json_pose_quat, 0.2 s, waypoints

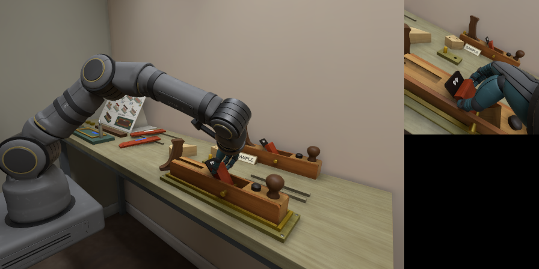R 411 -320 90, -1 42 -91, 100 1 0, 38, tips 12 12 104, 17 62 105, 3 62 105. Base. Camera -36 -632 335, 73 63 -27, 66 -75 3
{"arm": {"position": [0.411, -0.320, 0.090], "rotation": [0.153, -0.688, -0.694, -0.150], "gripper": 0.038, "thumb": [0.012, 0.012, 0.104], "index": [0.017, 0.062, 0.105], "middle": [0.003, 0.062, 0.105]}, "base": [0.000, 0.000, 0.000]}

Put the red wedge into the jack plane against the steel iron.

{"arm": {"position": [0.410, -0.323, 0.087], "rotation": [0.152, -0.688, -0.694, -0.149], "gripper": 0.023, "thumb": [0.014, 0.031, 0.101], "index": [0.017, 0.051, 0.103], "middle": [0.004, 0.055, 0.103]}}
